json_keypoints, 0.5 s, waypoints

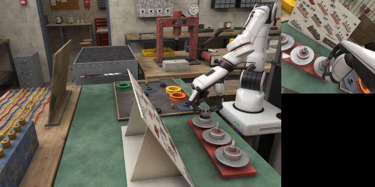R 480 315 78, 1 6 -100, 100 -4 1, 18, tips 24 39 155, 24 94 157, 9 64 89, -14 61 80, -31 60 72. Base. Camera 854 1090 501, -12 -92 -37, -99 14 -3
{"arm": {"points": [478.4, 307.9, 198.2, 460.4, 315.8, 78.3, 498.7, 314.3, 78.5], "thumb": [24.0, 39.1, 154.5], "index": [24.1, 93.8, 156.5], "middle": [9.1, 63.7, 88.7], "ring": [-14.2, 61.1, 79.7], "little": [-31.3, 59.7, 72.3]}, "base": [0.0, 0.0, 0.000]}

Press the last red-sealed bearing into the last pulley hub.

{"arm": {"points": [478.1, 307.8, 191.1, 467.7, 315.5, 71.3, 491.0, 314.6, 71.5], "thumb": [24.8, 48.6, 151.2], "index": [25.2, 85.3, 152.8], "middle": [9.1, 63.7, 88.6], "ring": [-14.3, 61.5, 79.5], "little": [-30.8, 59.7, 72.2]}, "base": [0.1, -0.1, 0.000]}
